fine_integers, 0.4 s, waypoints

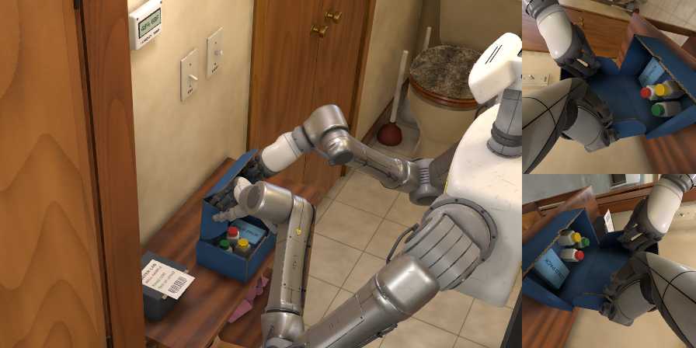R 622 -112 165, 69 -15 -71, 21 98 0, 0, tips 16 37 134, 24 51 133, 6 53 135, -11 60 130. L 619 58 166, 69 17 -71, -24 97 0, 0, tips 16 -36 134, 23 -50 133, 6 -51 135, -11 -58 131. Base. Camera -70 1306 1426, 33 -71 -62, -88 -46 5
62170,-11153,16532,2426,23460,-1032,0,1636,3698,13363,2362,5112,13315,599,5302,13465,-1133,5999,13035,61916,5780,16595,-2853,23438,1149,0,1622,-3626,13387,2339,-5049,13320,605,-5120,13512,-1109,-5826,13067,0,0,0

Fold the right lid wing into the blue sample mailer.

59837,-11142,14913,2446,20771,-575,0,1532,5277,12771,2239,4510,13006,577,4825,13189,-1136,6066,13038,59610,5724,14997,-2884,20759,849,0,1522,-5426,12787,2252,-4368,13008,546,-4432,13117,-1108,-5630,12996,14,-13,-2
